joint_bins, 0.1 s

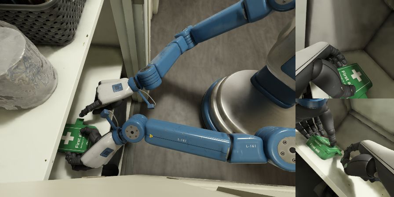R joints 16 37 -11 109 -7 -61 48, 822 -473 26, 51 -21 -84, 77 -32 55, 0, tips 46 111 134, 41 156 172, 8 57 91, -14 54 84, -31 53 77. L joints 73 -20 -83 34 18 -38 133, 975 -395 64, 38 -74 -55, -87 -49 5, 78, tips 22 -16 177, 30 -115 178, 6 -116 178, -18 -117 173, -39 -120 155. Torso joints 22. Camera 822 -124 745, -25 -33 -91, -77 63 -1

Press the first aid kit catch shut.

130 127 127 124 130 129 127 0 128 128 128 128 128 128 128 128 128 128 128 128 128 128 128 128 129 128 130 127 127 129 125 128 121 128 128 132 128 128 130 128 128 128 128 128 128 128 128
